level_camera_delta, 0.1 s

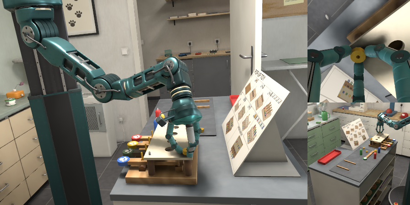R 65 354 687, 1 100 1, -18 -1 98, 26, tips 0 -23 152, 18 10 151, -18 10 152. Base. Camera 466, -3 28 96, 100 10 0

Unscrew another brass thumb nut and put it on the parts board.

R499500499499555501497t500503501i501501501m503499501
